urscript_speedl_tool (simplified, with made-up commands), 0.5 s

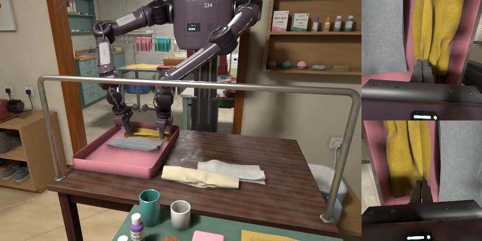R -253 482 1125, 23 95 21, -21 26 -94, 2. L -93 482 1090, -11 95 29, 22 -26 94, 2. Base. Camera 510, 0 35 94, 100 0 0

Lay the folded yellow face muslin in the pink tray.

right: speedl(in_tool([-0.001, -0.018, 0.007, -0.28, -0.01, -0.05]), a=5)
right: rq_move(247)
left: speedl(in_tool([-0.001, 0.020, 0.006, 0.28, 0.00, 0.05]), a=5)
left: rq_move(247)
set_base([0.000, 0.000, 0.000])
